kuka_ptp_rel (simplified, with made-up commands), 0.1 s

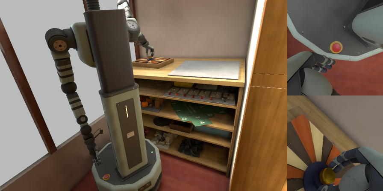R joints 133 12 -37 112 10 1 50, 382 -545 883, -1 -1 -100, 13 -99 0, 35, tips 12 15 105, 20 63 105, 5 63 105, -8 34 55. L joints 25 3 6 56 4 1 -6, -78 202 418, -92 0 -39, -39 -1 92, 81, tips 13 10 103, 18 -89 104, 3 -90 105, -11 -90 102. Torso joints 690. Base. Camera -874 279 1144, 80 -45 -40, -53 -84 -10

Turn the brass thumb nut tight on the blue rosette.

R: PTP_REL {A1 2.11, A2 3.23, A3 -3.39, A4 0.72, A5 -8.15, A6 3.84, A7 -15.01}
